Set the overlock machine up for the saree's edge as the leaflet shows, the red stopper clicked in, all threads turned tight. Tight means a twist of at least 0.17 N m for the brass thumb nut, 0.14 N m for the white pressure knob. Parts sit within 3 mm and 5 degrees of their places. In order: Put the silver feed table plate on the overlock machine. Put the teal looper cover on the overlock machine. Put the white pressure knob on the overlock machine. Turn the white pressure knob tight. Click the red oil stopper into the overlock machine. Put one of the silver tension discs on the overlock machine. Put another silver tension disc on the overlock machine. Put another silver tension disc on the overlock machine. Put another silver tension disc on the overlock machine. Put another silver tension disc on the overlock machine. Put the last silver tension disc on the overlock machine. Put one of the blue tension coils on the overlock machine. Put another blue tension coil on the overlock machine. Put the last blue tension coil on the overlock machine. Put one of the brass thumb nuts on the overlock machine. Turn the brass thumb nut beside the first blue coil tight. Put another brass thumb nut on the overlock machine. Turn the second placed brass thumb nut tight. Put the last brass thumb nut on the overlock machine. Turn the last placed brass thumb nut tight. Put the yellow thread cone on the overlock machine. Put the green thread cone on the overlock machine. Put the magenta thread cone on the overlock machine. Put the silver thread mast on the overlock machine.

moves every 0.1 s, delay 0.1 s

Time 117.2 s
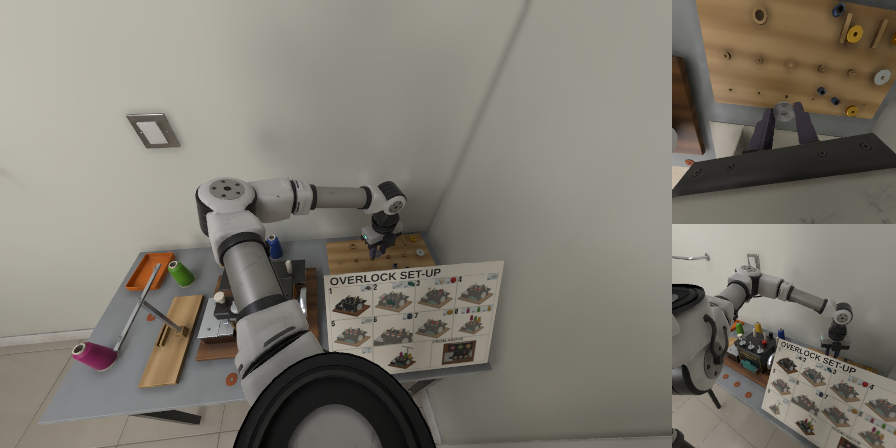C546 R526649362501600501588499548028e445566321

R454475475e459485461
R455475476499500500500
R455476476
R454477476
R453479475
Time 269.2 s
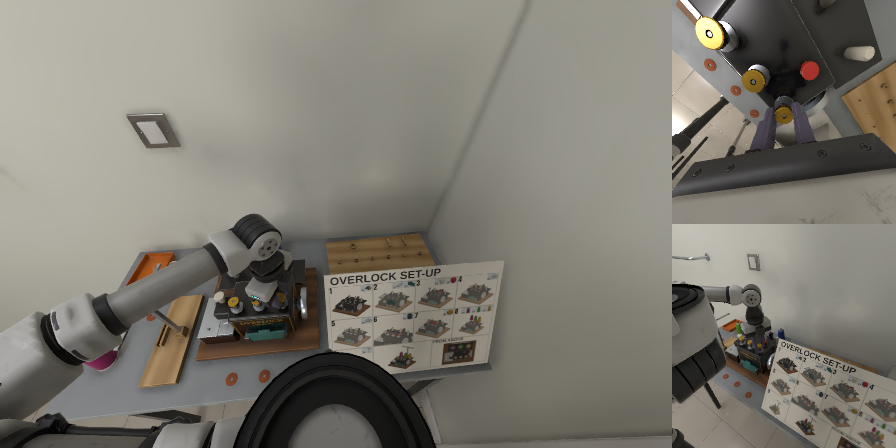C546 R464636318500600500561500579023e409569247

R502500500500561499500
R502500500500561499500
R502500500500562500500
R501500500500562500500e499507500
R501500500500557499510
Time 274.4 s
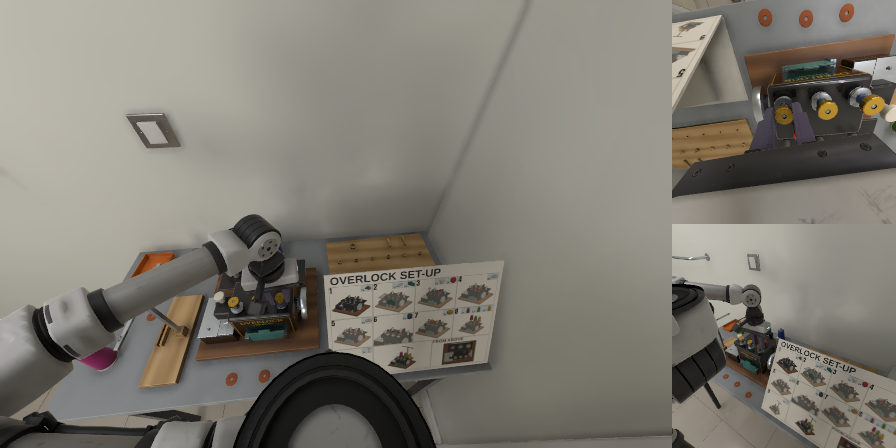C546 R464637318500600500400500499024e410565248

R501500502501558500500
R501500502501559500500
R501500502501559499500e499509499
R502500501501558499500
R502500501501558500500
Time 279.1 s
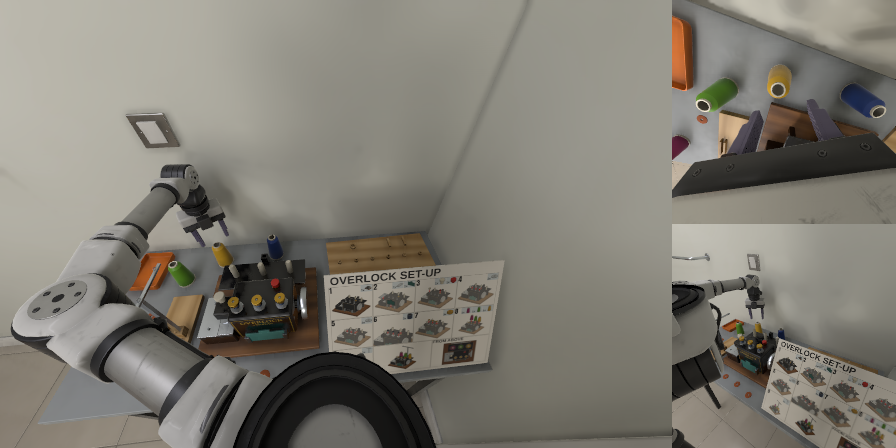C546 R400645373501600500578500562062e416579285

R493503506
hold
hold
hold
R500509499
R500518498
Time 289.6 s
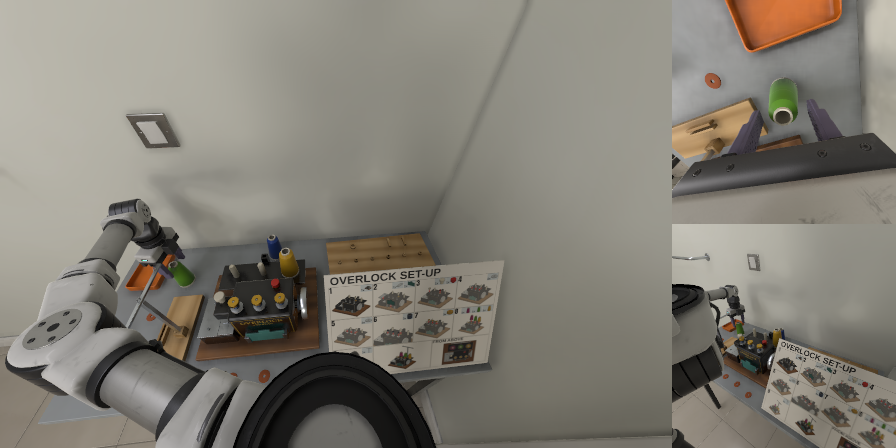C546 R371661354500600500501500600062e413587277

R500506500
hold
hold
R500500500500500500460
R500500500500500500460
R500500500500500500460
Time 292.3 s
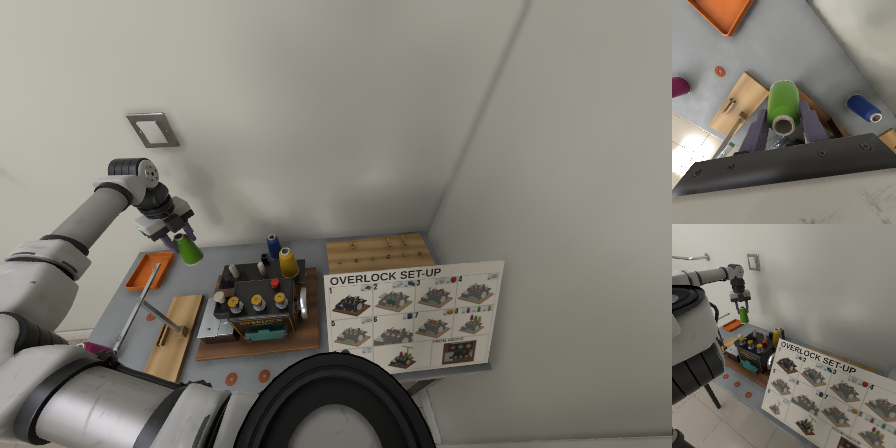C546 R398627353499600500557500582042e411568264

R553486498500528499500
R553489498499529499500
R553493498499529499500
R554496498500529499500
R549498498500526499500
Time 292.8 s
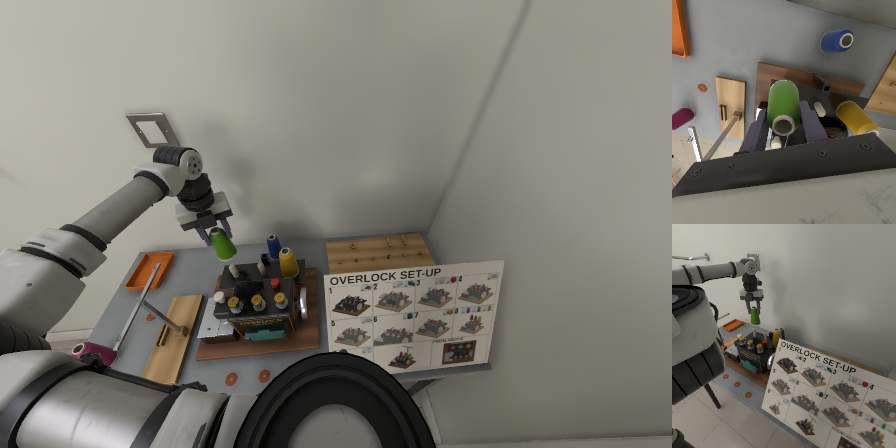C546 R428621352500600500593500537042e411565265

R541499499500521499500
R529500499500515499500
R519500500500510500500
R510499500500505500500
hold
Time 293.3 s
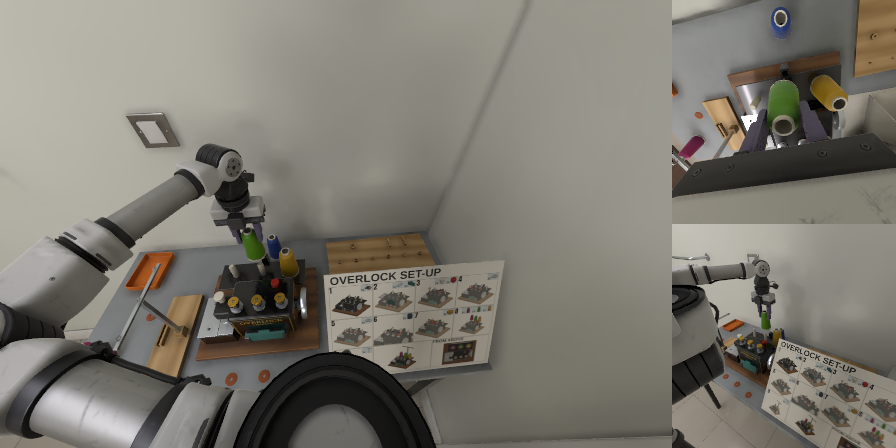C546 R442621352500600500599500512042e412565268

hold
hold
hold
R501503491
R502507484
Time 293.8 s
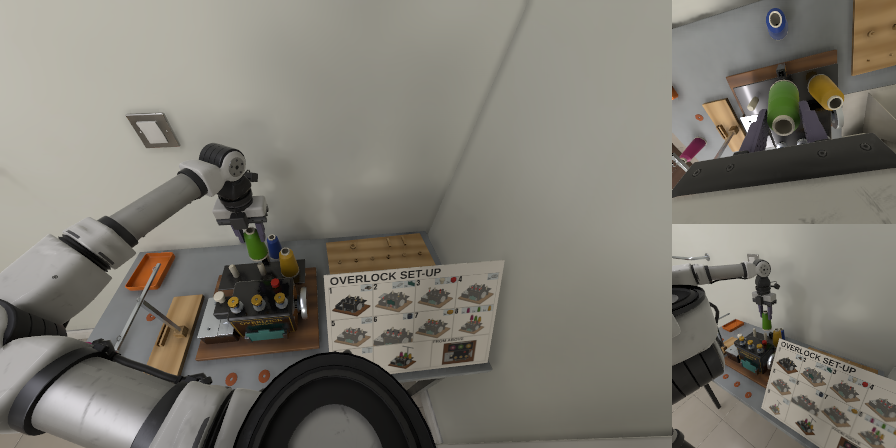C546 R443621351500600500599500512042e411565267

R502511485
R501514492
R501516497
R500518499
R500522499
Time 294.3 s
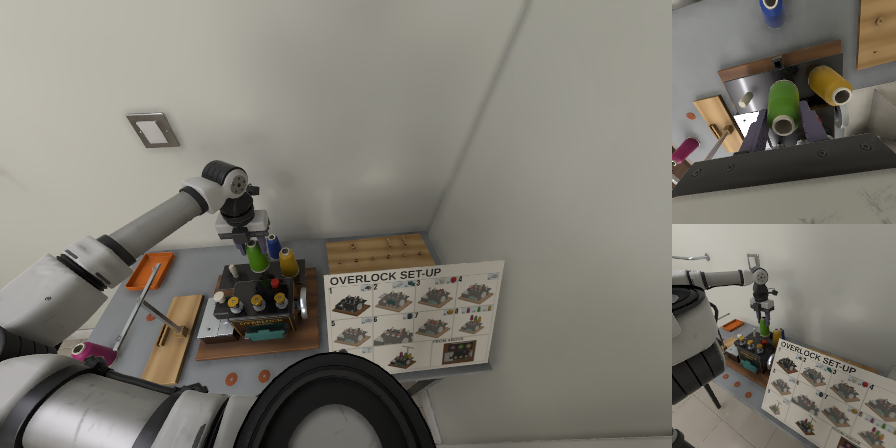C546 R443630347500600500599500512042e410569263

R500525500
R500521500
R500514500500501500500
hold
R500501500500500500500
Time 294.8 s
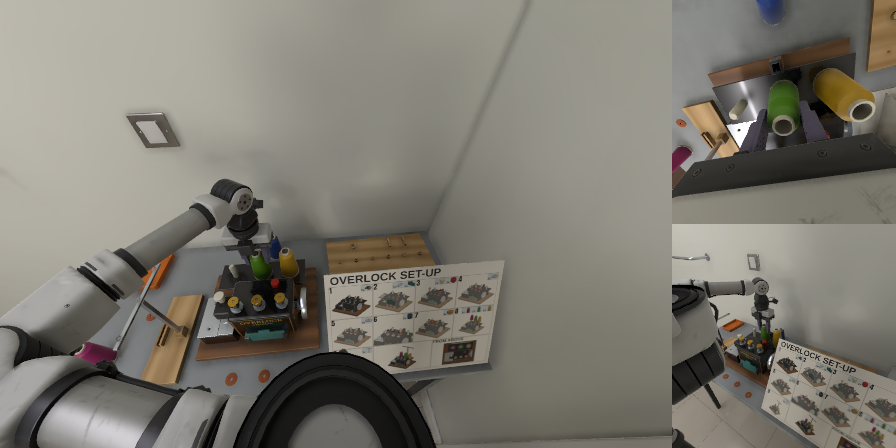C546 R443638347500600500599500511042e410573264

hold
hold
R500501500500500500512
hold
hold
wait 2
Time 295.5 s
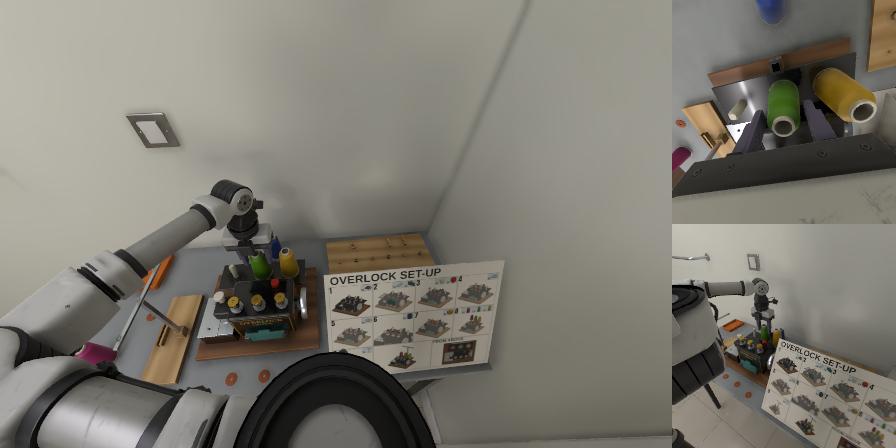C546 R443638347500600500599500511054e410573264

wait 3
R500487501
R499474500500499500508
R490465495500497500500
R479465489500493500500
R466473483500489500500
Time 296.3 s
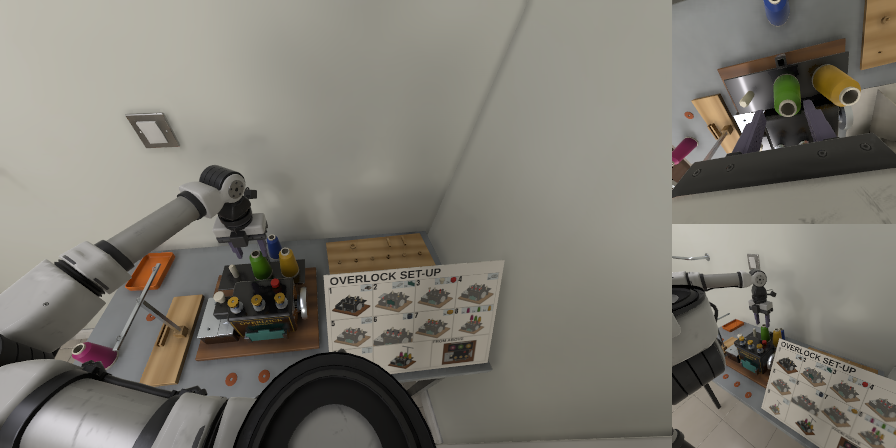C546 R437624344500600500598500518056e410567260

R457484478499486500500
R452489476499485500500
R452489476500485500500
R452490475500485500500
R452491475500484500500
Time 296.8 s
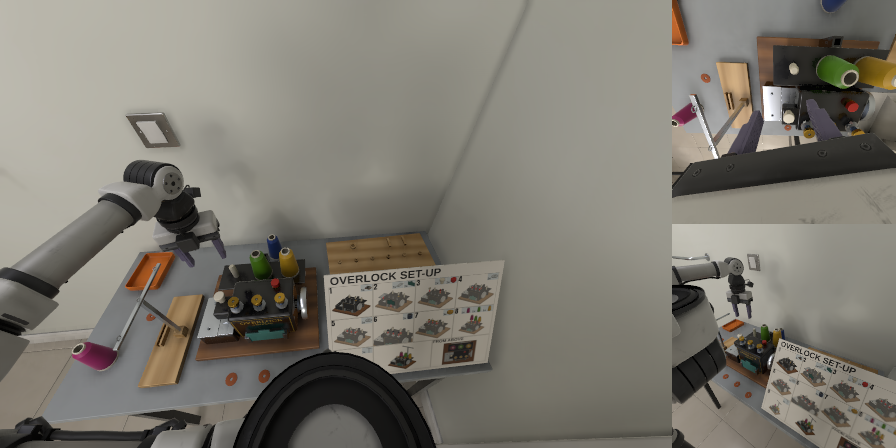C546 R415618332500600500591500542062e410564242

R452493475500484500500
R451495475500485500500
R451498475499485501500
R451500475499484501500
R452502475500484501500
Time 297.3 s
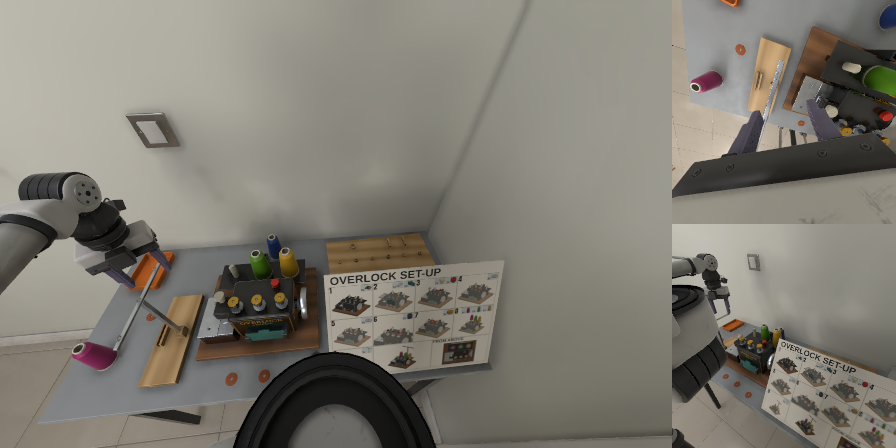C546 R387616317500600500573500569062e412563232

R452505475500484500500
R454513476500484500500
R456522477500484501500
R459529479500485501500
R462533480499485501500
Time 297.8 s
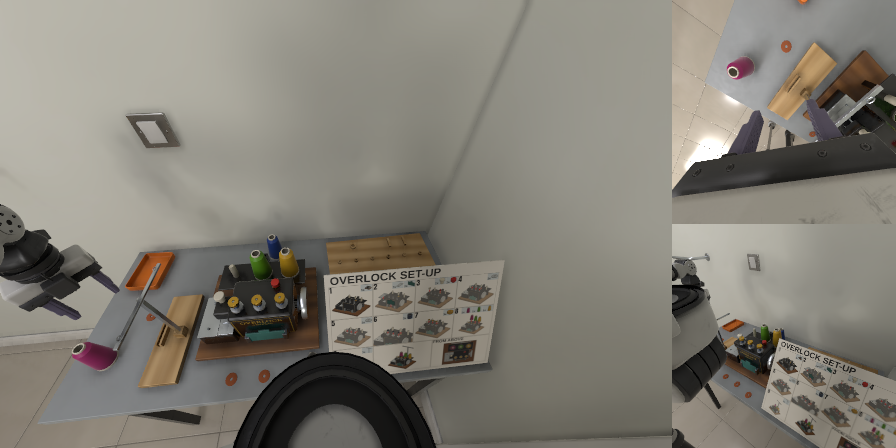C546 R365624305501600500552499585062e412569229

R463536481500485501500
R464536482500485501500
R468533483500486501500
R473527486500488501500
R480519490500492501500
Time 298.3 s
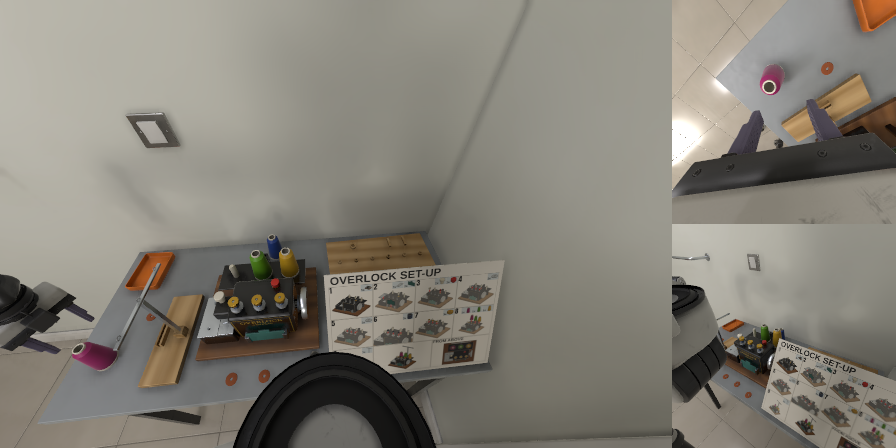C546 R348642295501600500528500596062e410578232

R487513494500495501500
R493506498500497501500
R498502499
R500500500
hold
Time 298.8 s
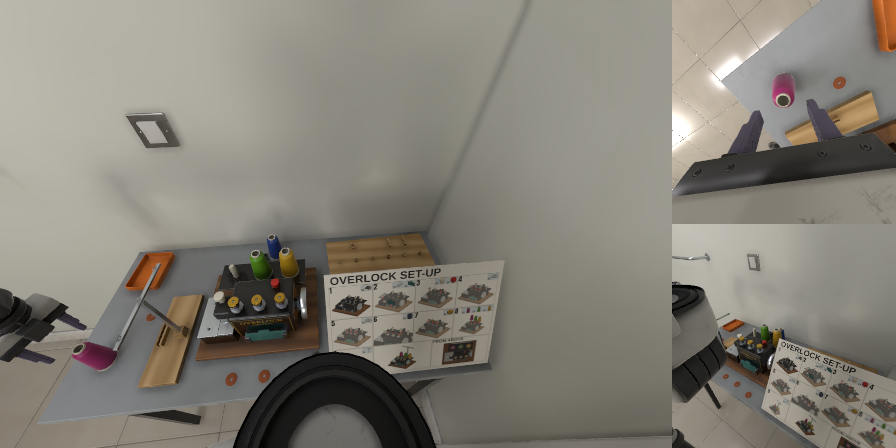C546 R344645294500600500523500597062e410580233

R500501500
R500509500
R500518499
R500524499
R500525500
R501525500
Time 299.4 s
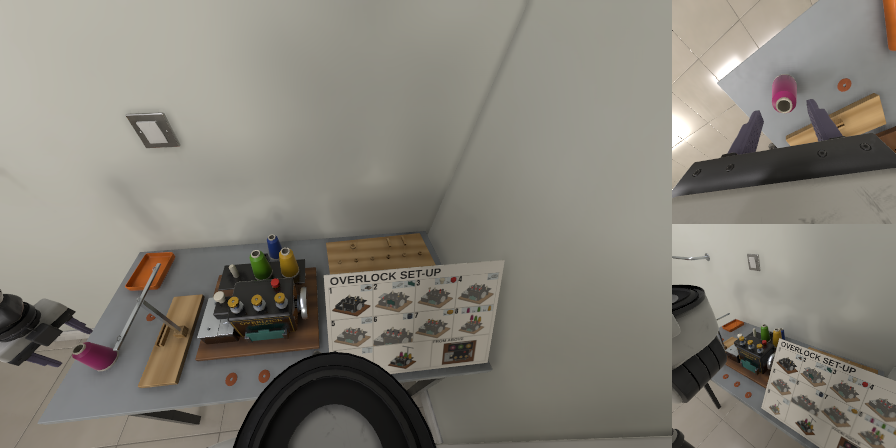C546 R344653293500600500523500597062e410584234

R500524500
R500519500
R500513500
R500506500500500500500
hold
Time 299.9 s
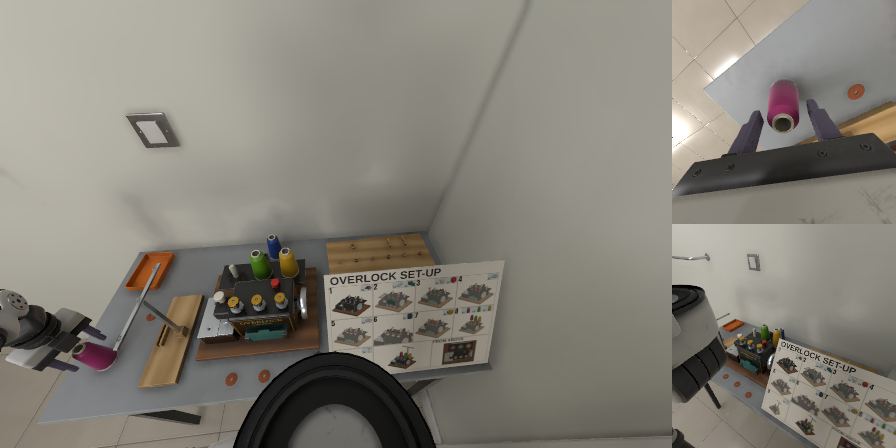C546 R344663293500600500523500597062e410589235

R500500500
R500500500500500500460
R500500500500500500460
R500500500500500500460
R500500500500500500460
R500500500500500500460
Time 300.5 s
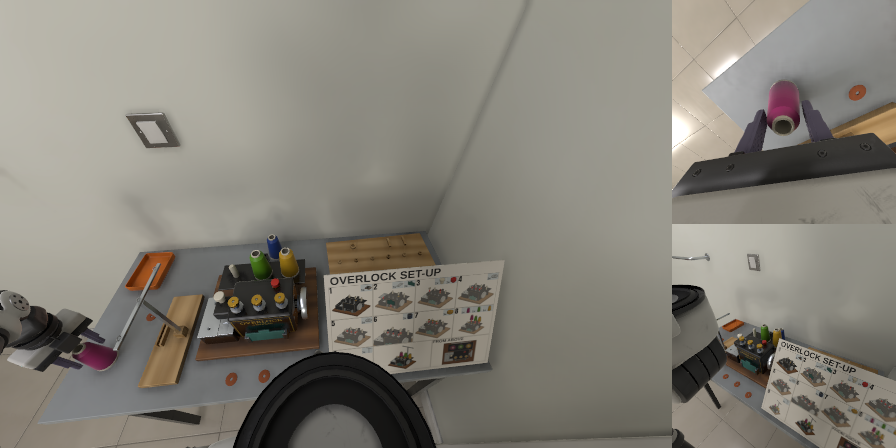C546 R344663293500600500523500597042e410589235

R500500500500500500490
R500500500500500500490
R500500500500500500490
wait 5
R501487500
R502473501500501500500
R508459506500505500500
R516454511500509499500
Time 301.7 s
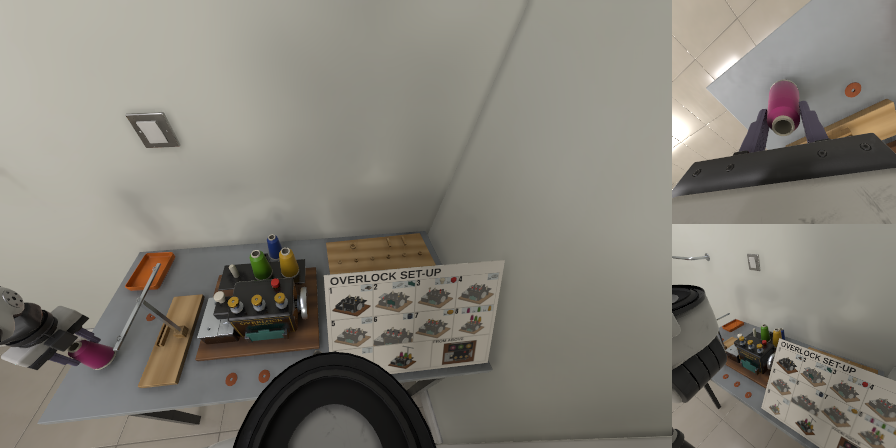C546 R346653294500600500526500597042e410583233

R522452516500512499500
R525454518500514500500e501480495
R527455519500515500500
R527456519500515499500
R527456520500515499500
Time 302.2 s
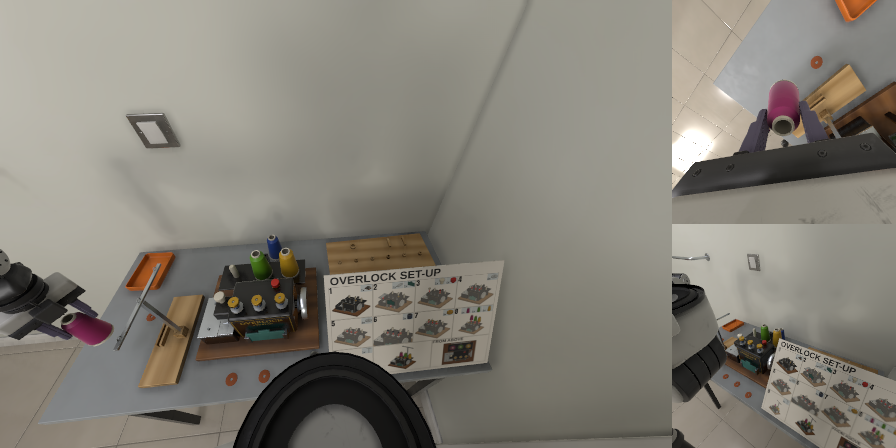C546 R359629304500600500550500587042e411572231

R527455520500515499500
R527455519500515499500
R528457520500515500500
R531462523500515500500
R536469526500516499500
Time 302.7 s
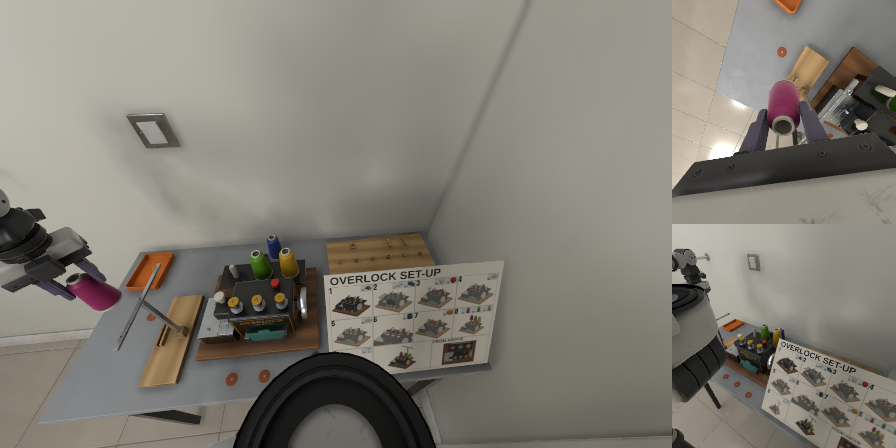C546 R372608313500600500570500572042e412560235

R541481528500516499500
R544491530500515500500
R545498532500515500500
R545503532500515499500
R544511531500515499500
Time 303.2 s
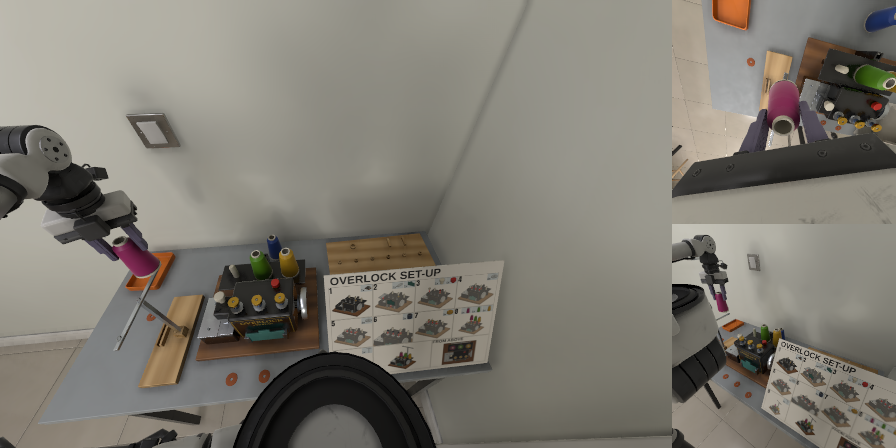C546 R394601329500600500587500549042e411557244

R542519529500516500500
R540527527500516500500
R537532525500515499500
R532531522501513499500
R527527518501511500500
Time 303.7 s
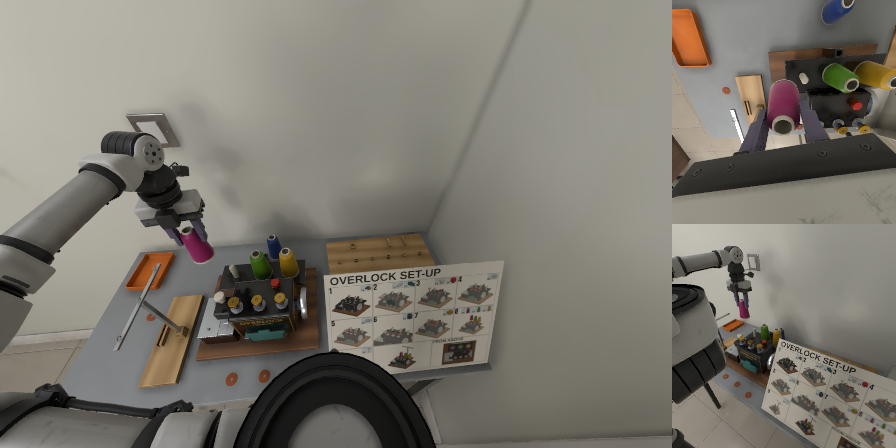C546 R417615345500600499598500520042e410564257

R520519513500508500500
R514512509500506500500
R506505505
R502501501
hold
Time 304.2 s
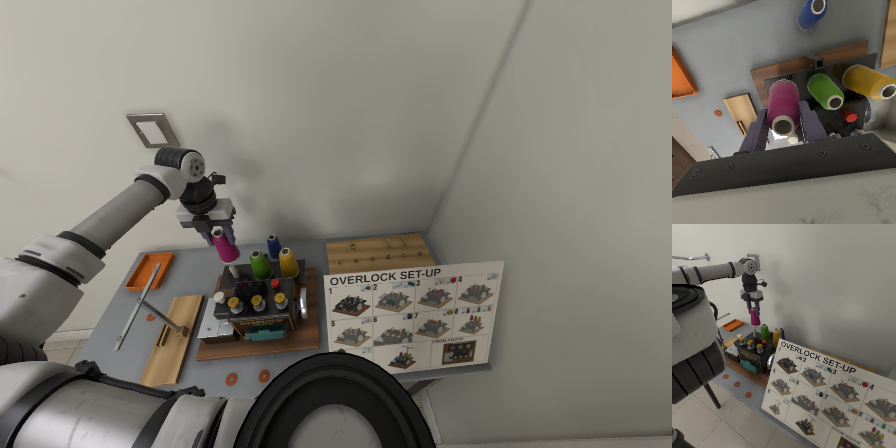C546 R423621350500600500599500511042e410567262

hold
R501503491
R501507484
R501511486
R501514492
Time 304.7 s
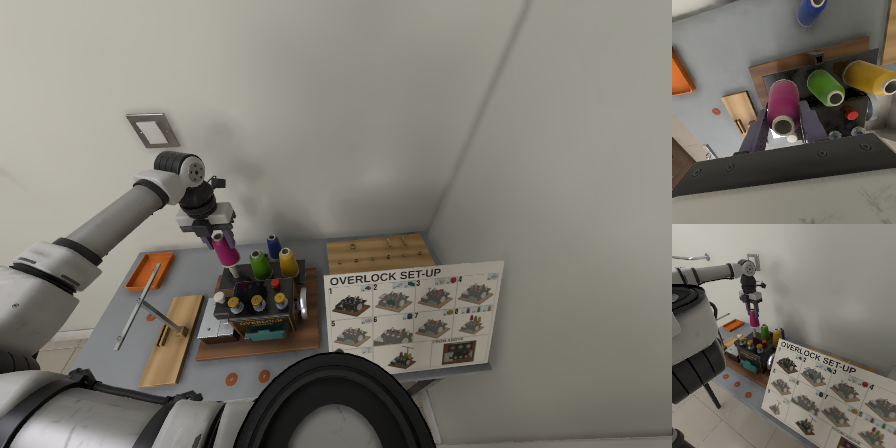C546 R424624345500600500599500511042e410568257

R500517497
R500518499
R500522499
R500525500
R500521500
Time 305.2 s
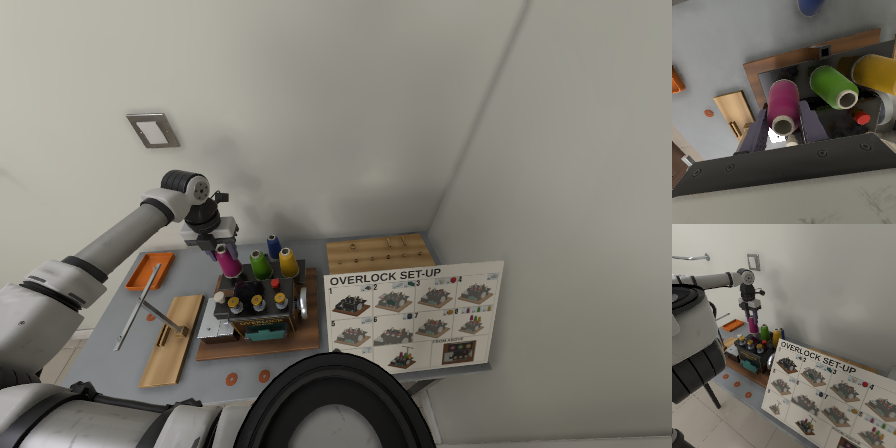C546 R424634344500600500599500511042e409573256

R500513500
R501506500
hold
hold
hold
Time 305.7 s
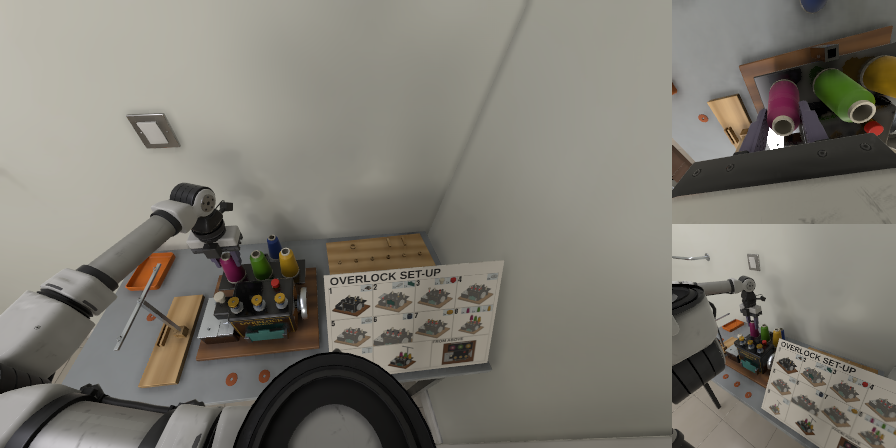C546 R424638344500600500599500511042e409575256

R500501500500500499512
hold
hold
hold
hold
hold
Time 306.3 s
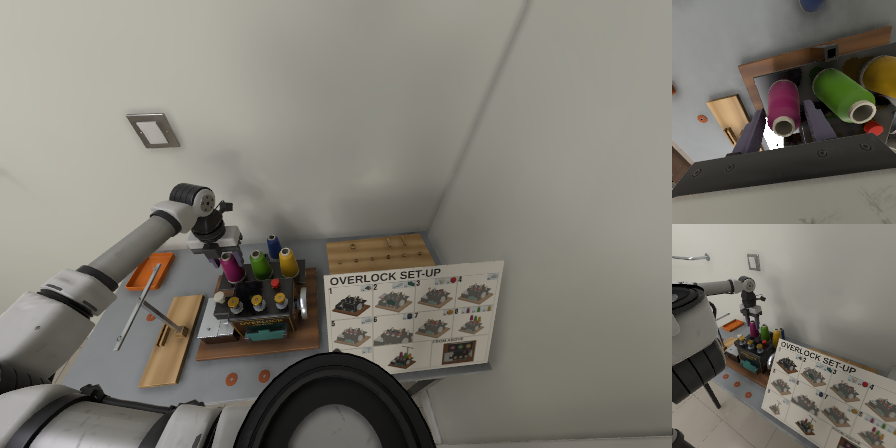C546 R424639344501600500599499511054e409575256

hold
hold
R500487500
R499474500500499500486
R497467497500493500500
R493468493500484500500
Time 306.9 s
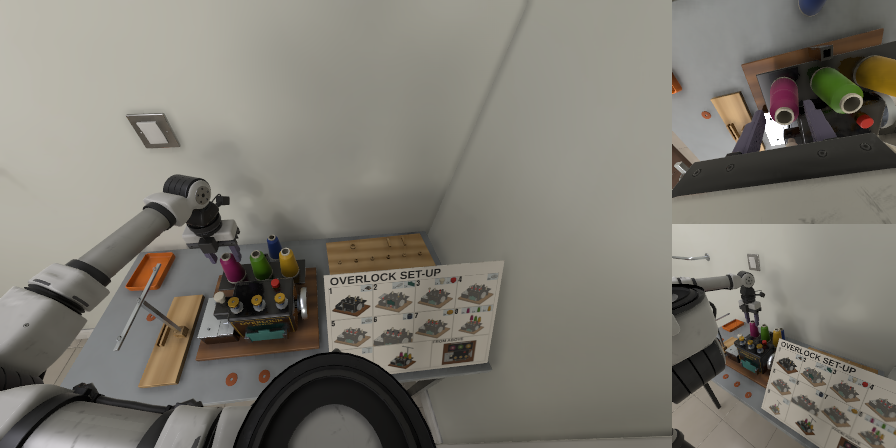C546 R423628343501600500598499519054e409571255

R489477490500473500500
R487487487500464500500
R486493486500460500500
R485494485500460500500
R485495484500460500500
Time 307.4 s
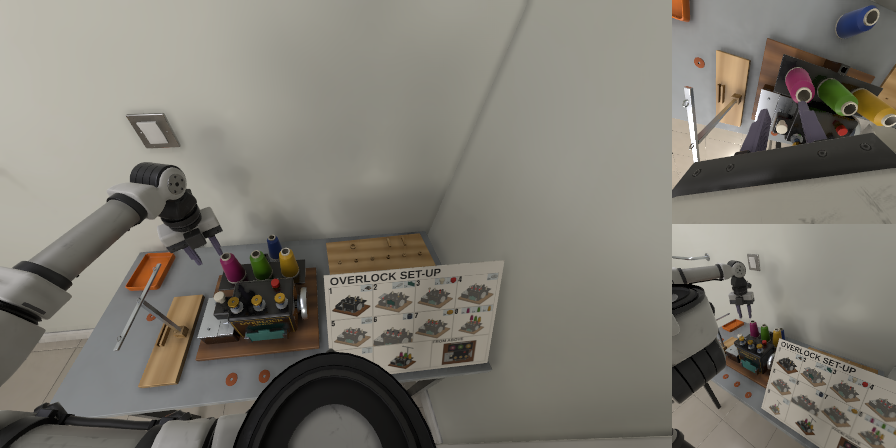C546 R416622337500600500570499571040e410565248

R485495484500459500500
R485495485500459500500
R484494485500459500500
R484494484500459500500
R485494484500459500500
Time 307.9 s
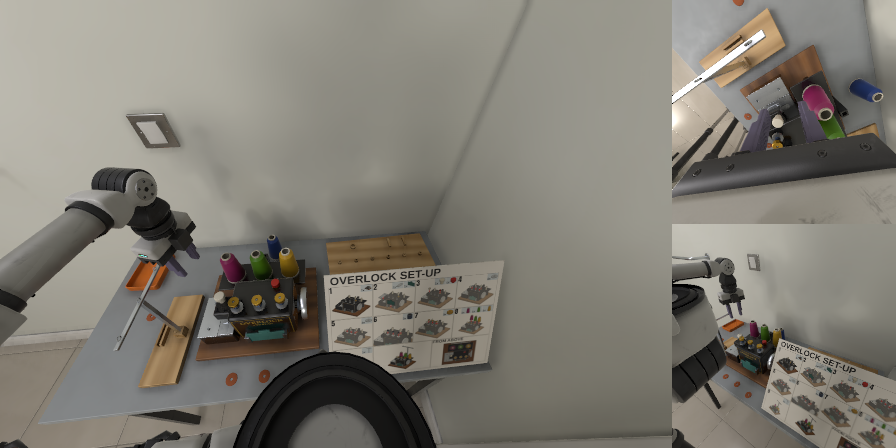C546 R408619328500600501494499600040e411560239

R485495485499459500500
R485495485499459500500
R485495485500460500500
R484495484500460500500
R484496484500459500500
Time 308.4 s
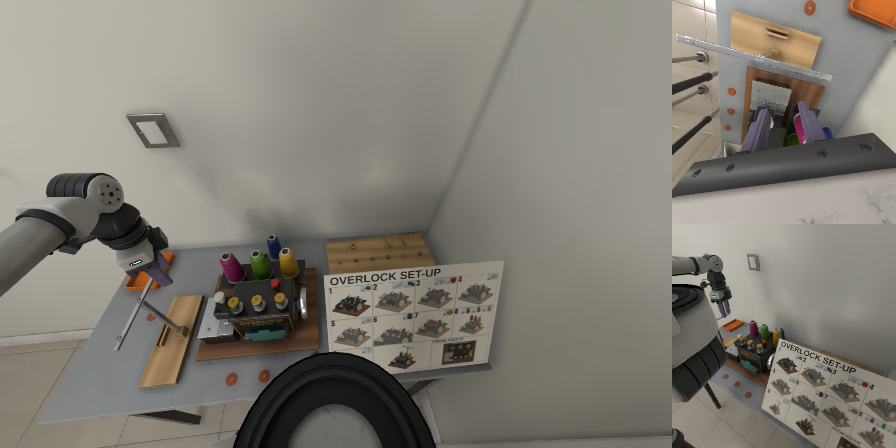C546 R400616320500600500433500574040e414555232

R484496484500459501500
R485497484500460501500
R485497484500460500500
R486498486500464500500
R489498489500471500500
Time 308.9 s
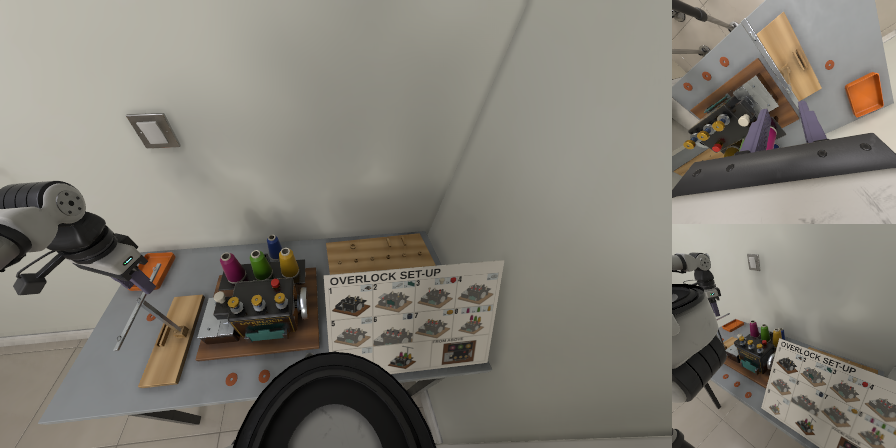C546 R392615311500600500400500505040e417551226

R493498493500480500500
R495499495500488500500
R497500497500494500500
hold
hold
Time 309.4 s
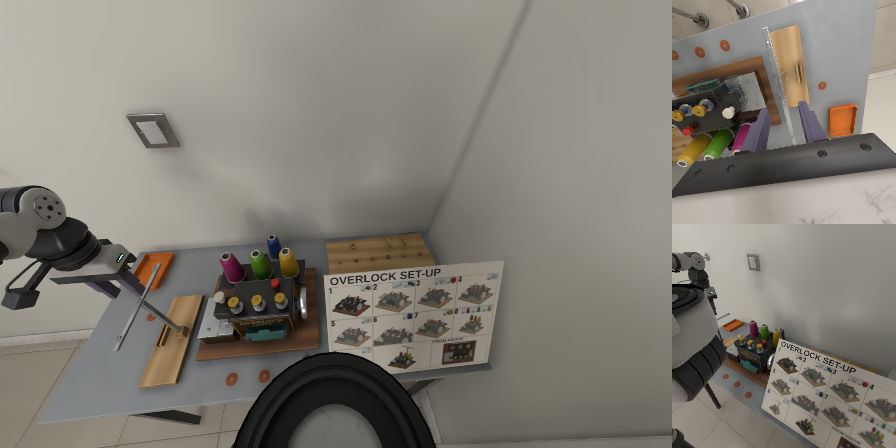C546 R390614309500600500401500489040e418549225

hold
R501509501
R501519501
R501524501
R501525500500500501500
R501525500
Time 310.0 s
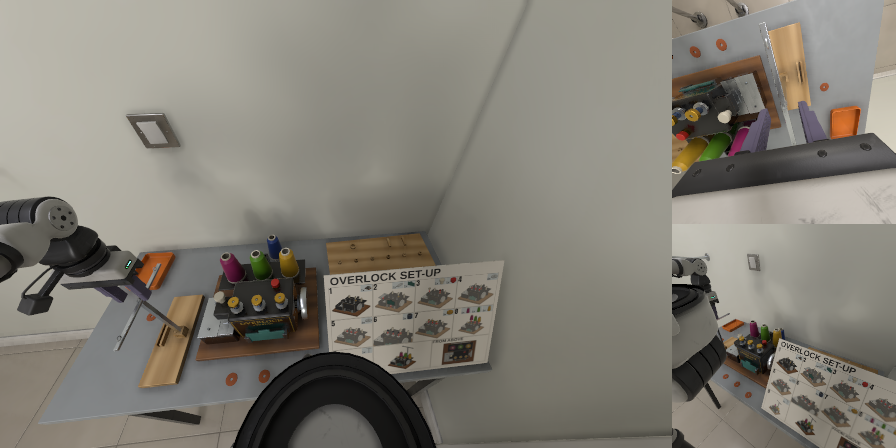C546 R391623310500600500401500489040e416553225

R500523500
R500518500
R500512500
R500506500
hold
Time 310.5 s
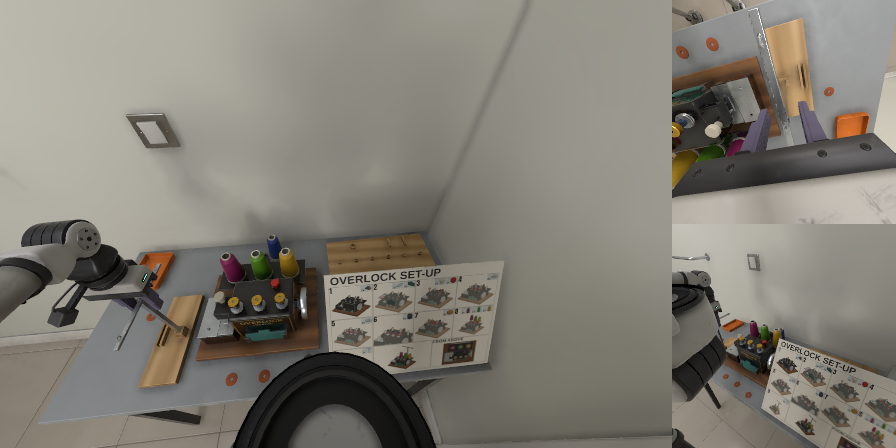C546 R391632310500600500401500489040e415557225

hold
R500500500500500500460
hold
hold
hold
hold
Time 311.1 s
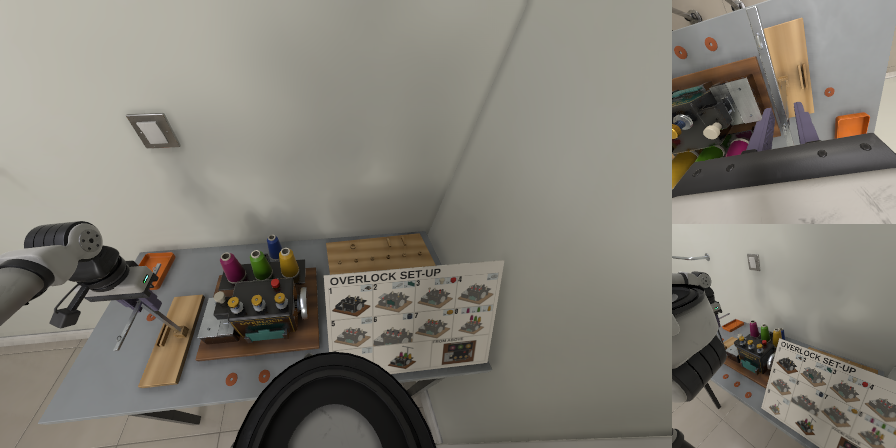C546 R391632310500600500401500489014e415557225

hold
hold
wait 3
R500487500
R501472501
R505460506500505500500
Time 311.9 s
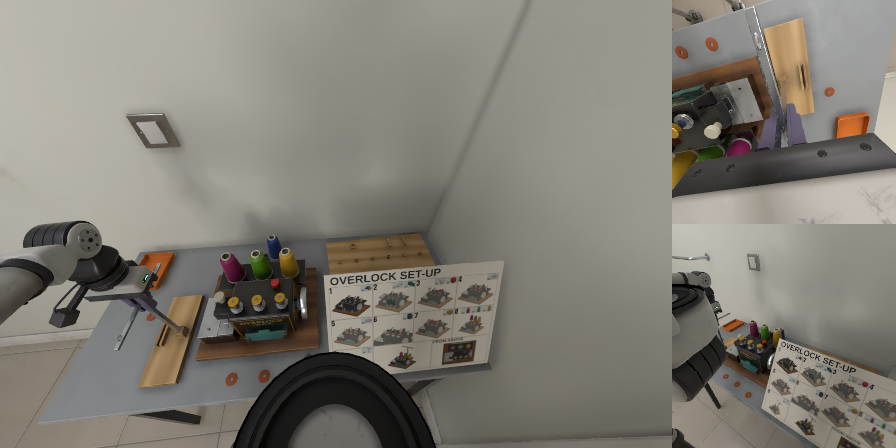C546 R391626310500600500401500489009e416554225

R512455512500511500500
R520456521500519500500e499494512
R527460527500525499500e496499518
R529463530500527499500e496496524
R530463530500527500500
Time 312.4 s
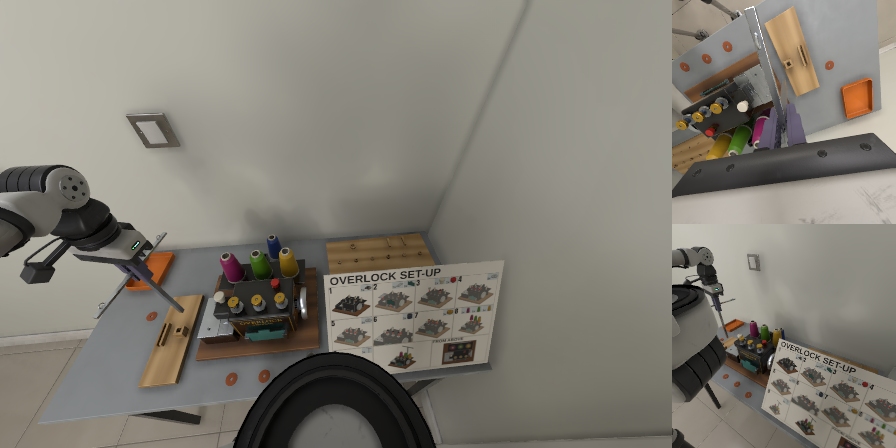C546 R400606319500600500402500520009e416549233

R530463530500527500500
R530463530500527500500
R531465531500528500500
R533469533500528500500
R535480536500528500500
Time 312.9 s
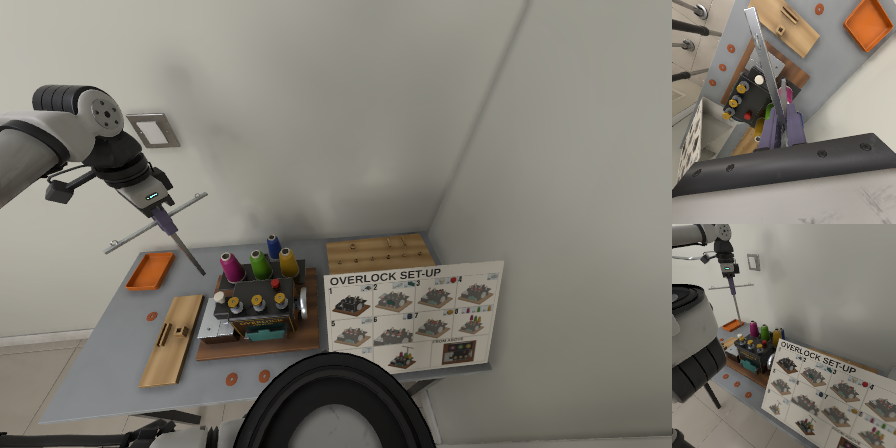C546 R418585338500600500428500569009e416543250

R537494537500529500500
R535513535500529500500
R531528531500529500500
R525535524500526500500
R518534518500522500500
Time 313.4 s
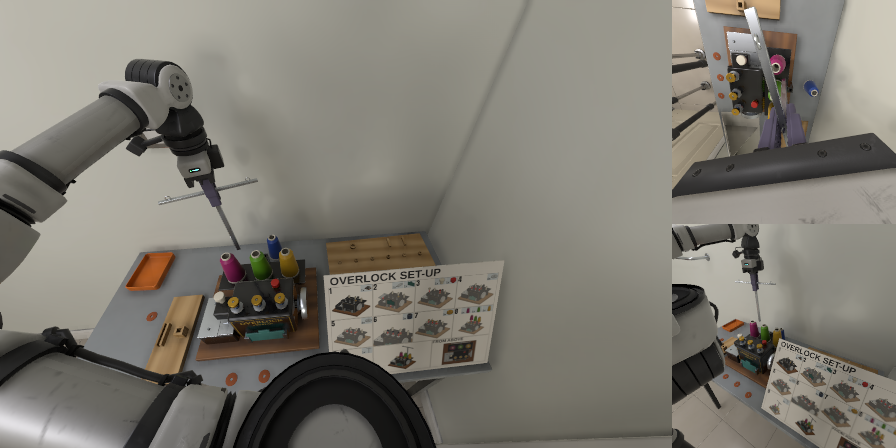C546 R435593355500600500473500596009e416549269

R512527512500515500500
R508518507500510500500
R504508503
R501502501
hold
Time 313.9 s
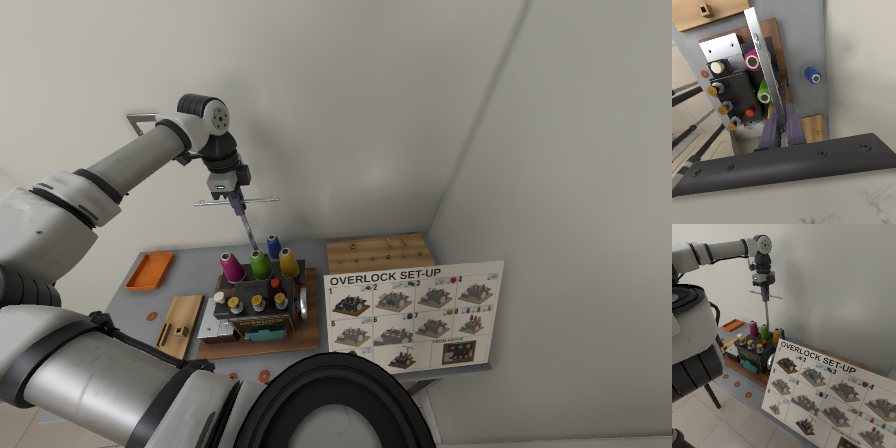C546 R439601359500600500489500599009e416554273

hold
R507504500
R512509500501500499500
R510511500
R504510500
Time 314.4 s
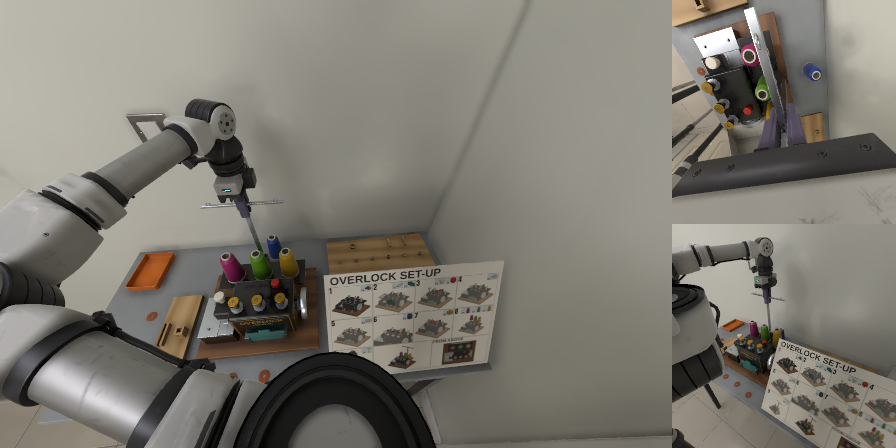C546 R442604359500600501489499599009e415555274

R502510500
R501512500
R500516500
R500519500
R500516500
